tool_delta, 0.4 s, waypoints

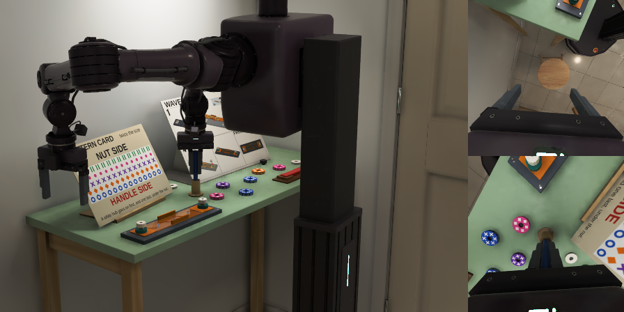R -119 650 2178, 0 100 0, -99 0 -12, 13. L -401 555 1637, 0 100 0, 91 0 -42, 100. Base. Camera 732, 0 27 96, 100 0 0

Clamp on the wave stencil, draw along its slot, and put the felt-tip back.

R500500500501500500527 L500500500 B501500500
